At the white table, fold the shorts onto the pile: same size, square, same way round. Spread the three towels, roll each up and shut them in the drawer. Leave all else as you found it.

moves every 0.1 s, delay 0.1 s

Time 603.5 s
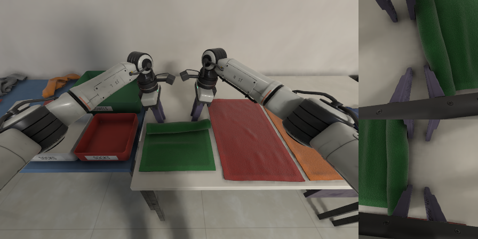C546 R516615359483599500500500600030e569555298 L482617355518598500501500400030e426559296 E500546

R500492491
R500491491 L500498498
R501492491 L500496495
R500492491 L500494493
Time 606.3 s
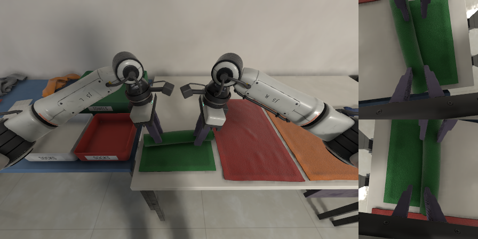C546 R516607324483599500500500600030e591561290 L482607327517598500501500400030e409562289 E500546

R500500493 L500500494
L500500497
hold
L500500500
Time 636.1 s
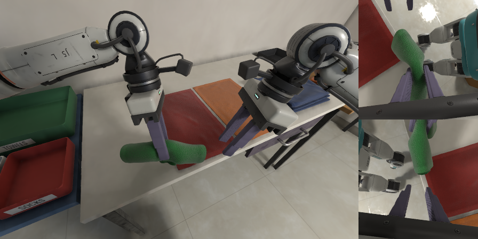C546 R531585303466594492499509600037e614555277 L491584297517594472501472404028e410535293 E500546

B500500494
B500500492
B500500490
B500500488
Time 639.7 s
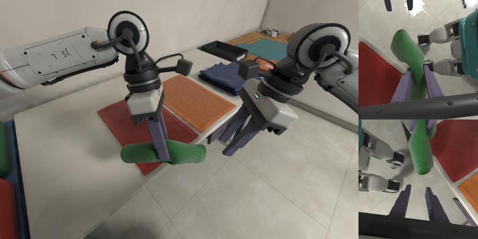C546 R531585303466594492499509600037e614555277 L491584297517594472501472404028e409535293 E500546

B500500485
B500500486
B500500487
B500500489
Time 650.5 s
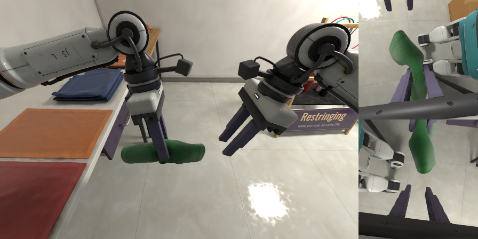C546 R531585303466594492499508600037e614555277 L491584297517594472501472404028e409535293 E500546

B510500500
B510500500
B510500500
B510500500
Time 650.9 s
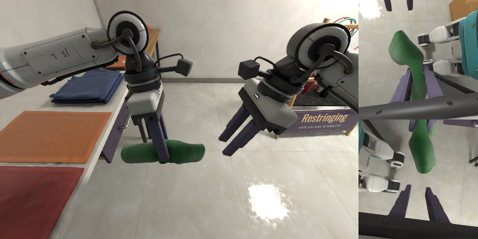C546 R531585303466594492499509600037e614555276 L491584297517594472501472404028e409535293 E500546

B509500500
B507500500
B506500500
B505500500
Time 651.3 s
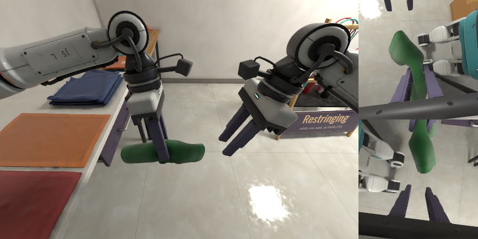C546 R531585303466594492499509600037e614555277 L491584297517594472501472404028e409535293 E500546

hold
B501500500
B506500500
B519500500
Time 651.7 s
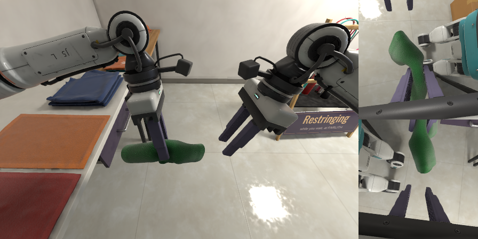C546 R531585303466594492499508600037e614555277 L491584297517594472501472404028e409535293 E500546

B534500500
B544500500
B546500500
B539500500
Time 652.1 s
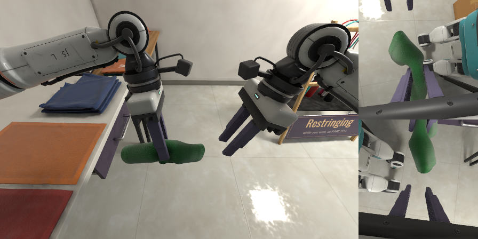C546 R531585303466594492500509600037e614555276 L491584297517594472501472404028e409535293 E500546

B525500500
B509500502
B503500512
B507500527
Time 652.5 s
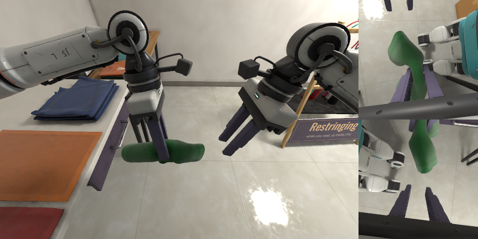C546 R531585303466594492499509600037e614555277 L491584297517594472501472404028e409535294 E500546

R499500501 B514501542
B520501555
L498500500 B523501564
R499500500 B525501569
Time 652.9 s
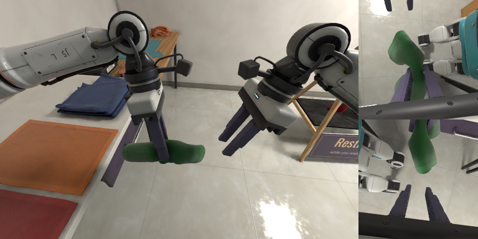C546 R531585303466594492499508600037e615555273 L491584297517595472501472404028e412535294 E500546

B525502570
B525502568
B522501561
B518501551
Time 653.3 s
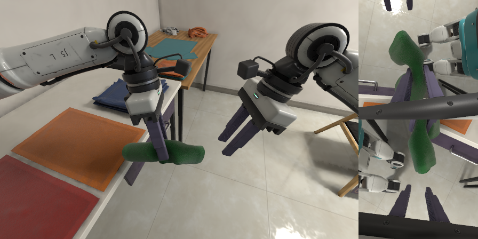C546 R531585303466594492499509600037e615555273 L491584297517594472500472404028e411535294 E500546

B513500538
B508500523
L501500500
R502500499 L502500500
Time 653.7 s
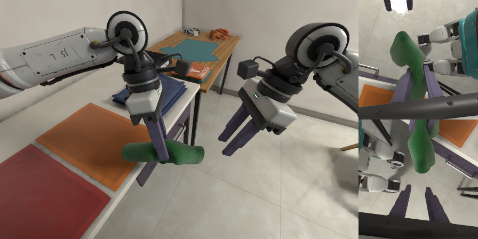C546 R531585303466594492499509600037e614555276 L491584297518594472500472404028e409535293 E500546

hold
R500500500
hold
hold
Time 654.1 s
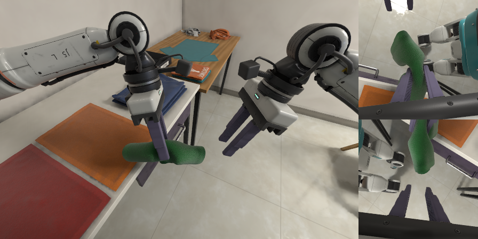C546 R531585303466594492499509600037e614555277 L491584297517594472500472404028e410535293 E500546

hold
L500500500
hold
hold
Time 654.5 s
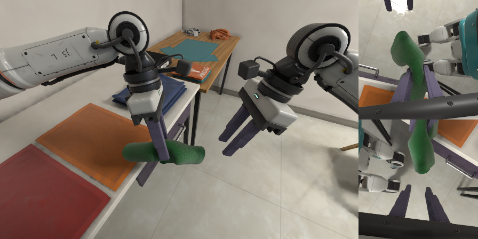C546 R531585303466594492499509600037e614555277 L491584297517594472500472404028e410535293 E500546

hold
hold
hold
hold
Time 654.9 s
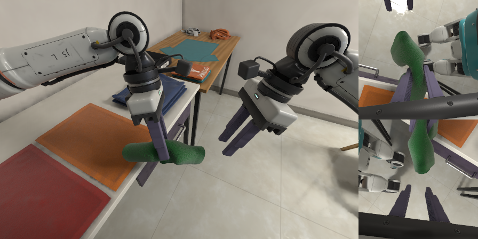C546 R531585303466594492499509600037e614555277 L491584297517594472500472404028e410535293 E500546

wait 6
R503503509503498501500
R507507519507496503503
R509511527510494504500
R509513531512493505505
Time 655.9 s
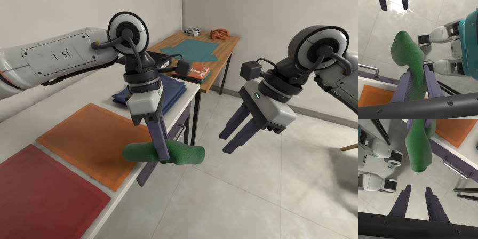C546 R533587307464593495496504600037e615556275 L491584297517594472500472404028e410535293 E500546

R507515530514493505500
R505516526514493505500
R501516520514493505500
R498517516513493505500
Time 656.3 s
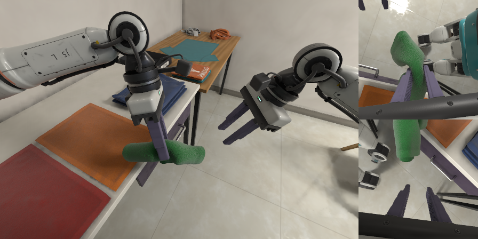C546 R536593319457590508486484598042e619559269 L491584297517594472500472404028e409535293 E500546

R496518514513492505500
R495519514514492505500
R494520513514493505500
R493520513513493505500
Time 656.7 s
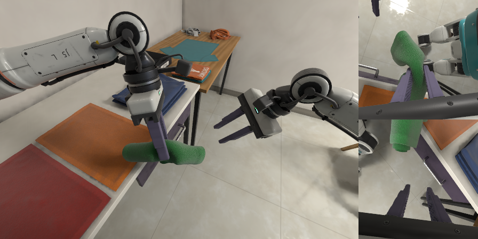C546 R534601326449584520476464590042e622564263 L491584297517594472500472404028e409535293 E500546

R492521513513493505500
R491521512513493505500
R490521511513492505500
R489521511513492506500
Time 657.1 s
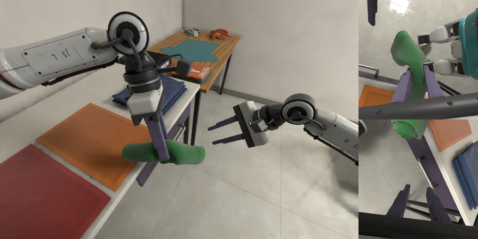C546 R531610331440574530471445578042e623569258 L491584297517594472500472404028e409535293 E500546

R488521511513493506500
R488520510514493505500
R487519510514492505500
R487519510513492505500
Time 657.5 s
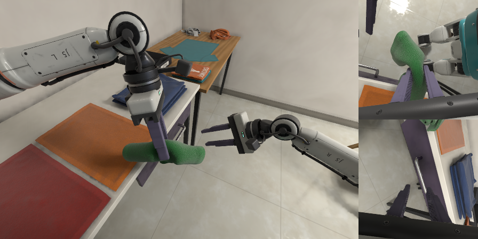C546 R525620337429561536467427560042e619578254 L491584297517594472500472404028e409535293 E500546

R485518510513493505500
R484518511514493505500
R483518512514493505500
R481518511513493504500
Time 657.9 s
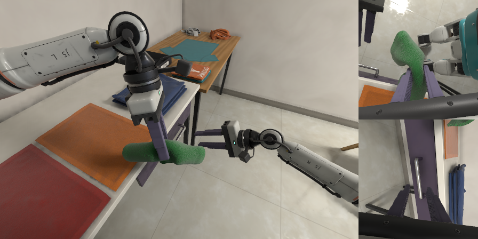C546 R519627341422549538468416543042e614585253 L491584297517594472500472404028e409535293 E500546

R480517511513493504500
R480516511513492505500
R484513509511494504500
R488509506508496502500
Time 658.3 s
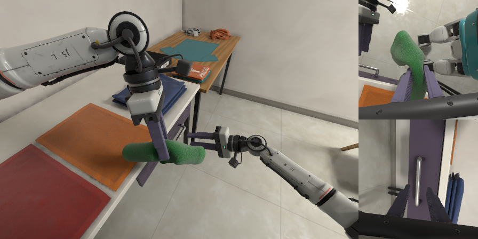C546 R511635346414536537471407522042e601596254 L491584297517594472500472404028e410535293 E500546

R493504503505498501500
hold
hold
R501500500
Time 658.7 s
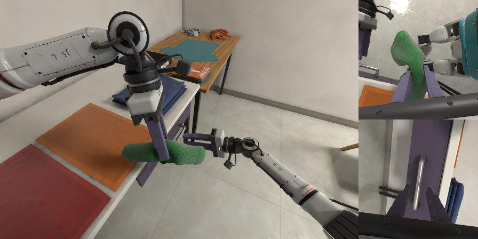C546 R507637347412530536473405514042e595600255 L491584297517594472500472404028e410535293 E500546

hold
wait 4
R496501502
R493503504
R490504505
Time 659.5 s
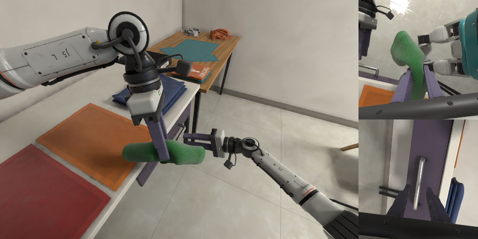C546 R507637348412531536473405514042e594600255 L491584297517594472500472404028e409535293 E500546

R488505505
R486505505500500499500
R487505506
R487505506
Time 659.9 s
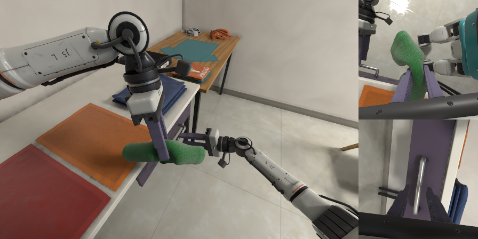C546 R501639350412531536472405514042e589600259 L491584297517594472500472404028e409535293 E500546

R488505505
R490503504
R493502503
R496502502
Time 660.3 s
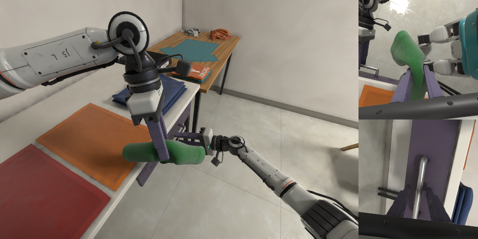C546 R496641352412531536472405514042e585601261 L491584297517594472500472404028e410535293 E500546

hold
R500500500
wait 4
R500500500500500500460
R500500500500500500460
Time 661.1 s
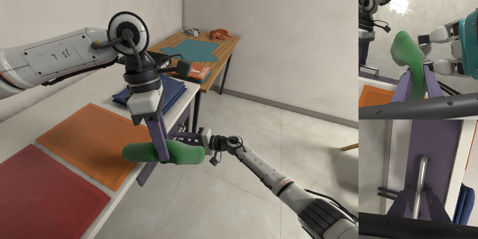C546 R496642352412531536472405514042e584601262 L491584297517594472500472404028e409535293 E500546

R500500500500500500460
R500500500500500500473
hold
hold
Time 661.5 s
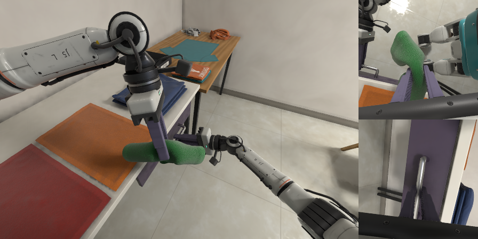C546 R495641353412531536472405514014e584601262 L491584297517594472500472404028e410535293 E500546

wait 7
R501502499
R503502498
R506502497
R509502496
R513502493
R519502490
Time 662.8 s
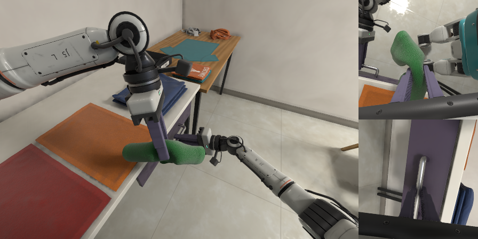C546 R497641352412531536472405514014e586601261 L491584297517594472500471404028e410535293 E500546

R524502488
R527502487
R528502486
R531502484
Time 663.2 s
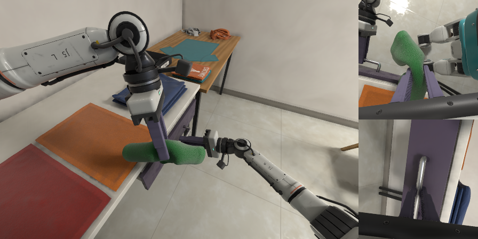C546 R503641349412531537472405513014e590601257 L491584297517594472500472404028e410535293 E500546

R533502483
R534502483
R534502483
R535502482
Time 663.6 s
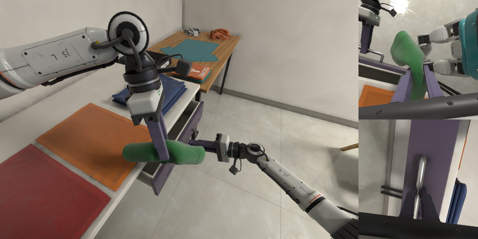C546 R514641343412531537472405513014e597600251 L491584297517594472500471404028e410535293 E500546

R534502482
R533502483
R531502484
R528502485
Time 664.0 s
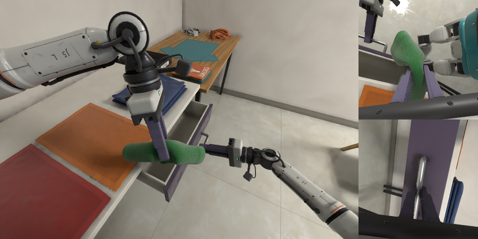C546 R525641338412530537473405513014e604599244 L491584297517594472500471404028e410535293 E500546

R525502487
R523502488
R519502490
hold
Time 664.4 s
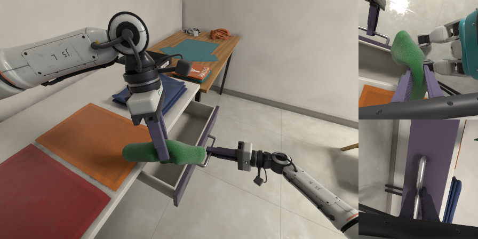C546 R533641334412530537473405513014e609597240 L491584297517594472500472404028e410535293 E500546

hold
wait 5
R508502495
R510502494
R512502493
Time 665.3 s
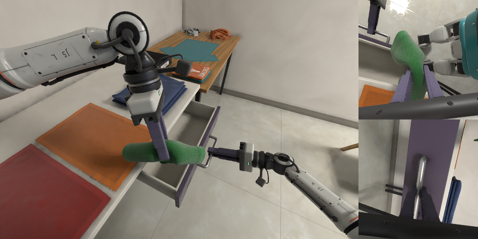C546 R533641334412530537473405513014e609597239 L491584297517594472500472404028e410535293 E500546

R513502493
R513502493
R513502493
R513502493
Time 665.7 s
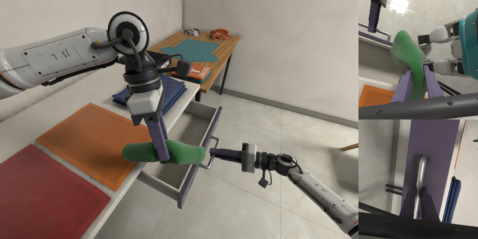C546 R536641332412530537473405513014e610596238 L491584297517594472500472404028e410535293 E500546

R513502493
R513502493
R513502493
R513502493
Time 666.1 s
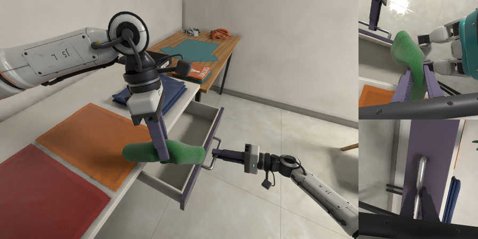C546 R538641331412530537473405513014e611596237 L491584297517594472500472404028e410535293 E500546

R513502493
R513502493
R513502493
R513501493
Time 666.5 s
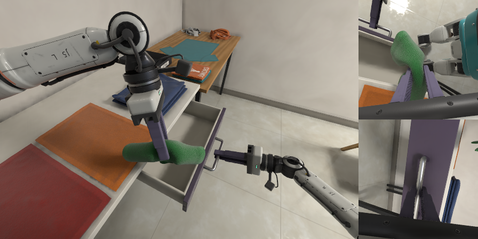C546 R540641330412530537473405513014e612595236 L491584297517594472500472404028e410535293 E500546

R513501493
R513501493
R513501493
R513501493
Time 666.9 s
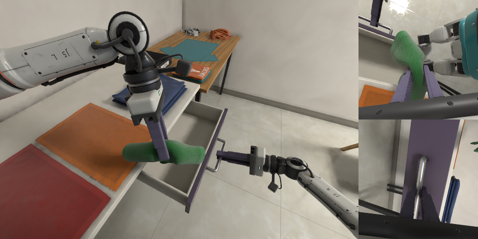C546 R542641329412530537473405513014e613594235 L491584297517594472500472404028e410535293 E500546

R513501493
R513501493
R513501493
R513501493
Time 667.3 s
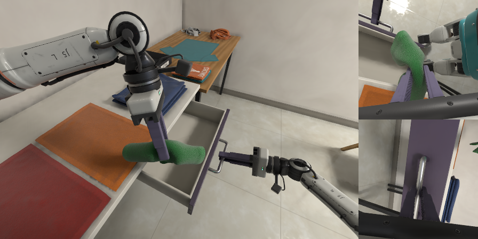C546 R544641328412530537473405513014e614594234 L491584297517594472500472404028e410535293 E500546

R513501493
R513501493
R513501493
R513501493
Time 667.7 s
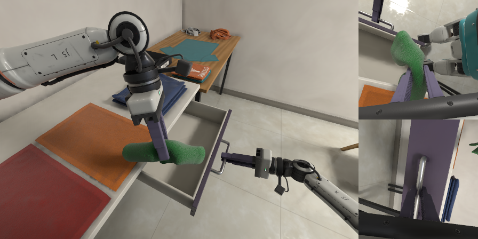C546 R547641327412530537473405513014e615593232 L491584297517594472500472404028e410535293 E500546

R513501493
R513501493
R513501493
R513501493
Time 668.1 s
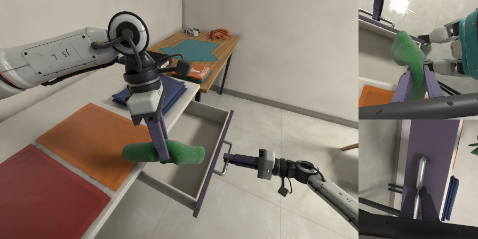C546 R549641326412530537473405513014e616592232 L491584297517594472500472404028e410535293 E500546

R512501493
R512501493
R513501493
R513501493
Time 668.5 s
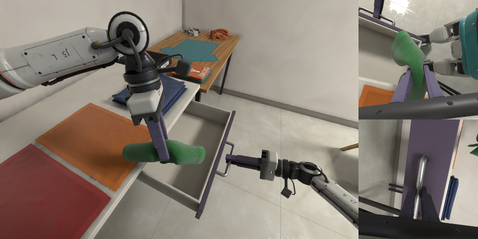C546 R551641325412530537473405513014e617592231 L491584297517594472500472404028e410535293 E500546

R513501493
R513501493
R513501493
R513501493
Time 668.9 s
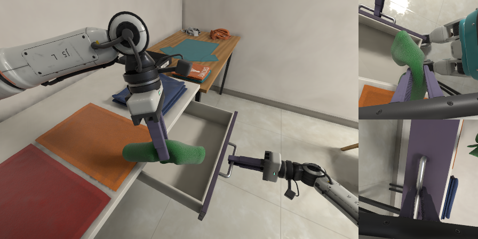C546 R554641324412530537473405513014e618591230 L491584297517594472500472404028e410535293 E500546

R513501493
R512501493
R512501493
R513501493
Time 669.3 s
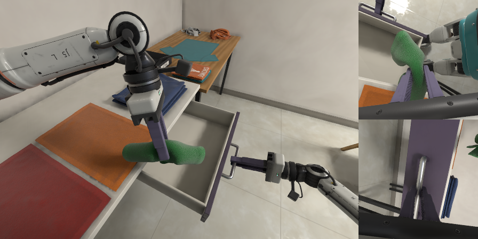C546 R556641323412530537473405513014e618590229 L491584297517594472500472404028e410535293 E500546

R513501493
R513501493
R513501493
R512501493
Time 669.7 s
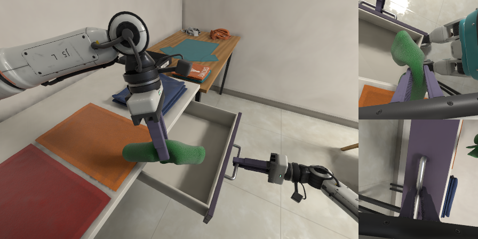C546 R558641321412530537473405513014e619590228 L491584297517594472500472404028e410535293 E500546

R510501494
hold
hold
R500500500500500500500
hold
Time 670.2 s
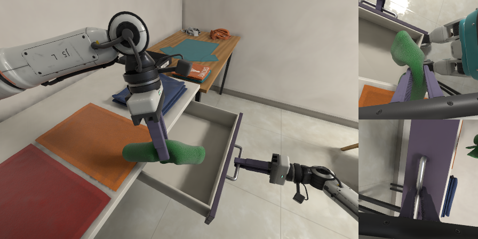C546 R559641321412530537473405513014e619589228 L491584297517594472500472404028e410535293 E500546

hold
R501500499
R501500499500500500526
hold
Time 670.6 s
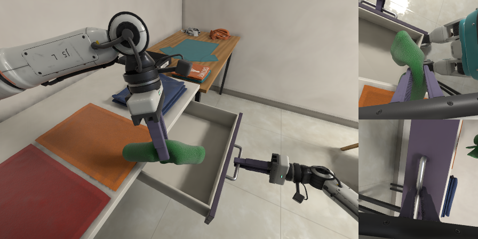C546 R558641321412530537473405513014e619589228 L491584297517594472500472404028e410535293 E500546

hold
hold
hold
hold
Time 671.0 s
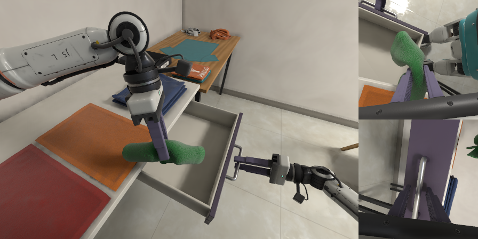C546 R559641321412530537473405513040e619589228 L491584297517594472500472404028e409535293 E500546

hold
hold
hold
hold
